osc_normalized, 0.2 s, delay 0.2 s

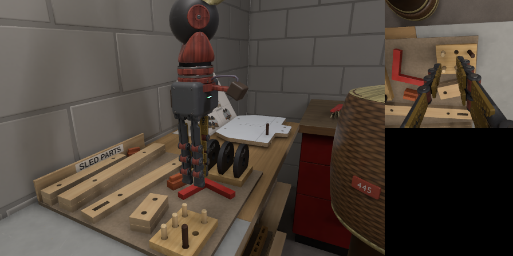R 550 -97 163, 0 0 -100, 76 65 -1, 29. Base. Camera 707 321 390, -32 -90 -29, -94 34 -3

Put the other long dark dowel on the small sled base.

[0.060, 0.051, -0.126, 0.000, 0.000, 0.000, 0.56, 0.000, 0.000, 0.000]
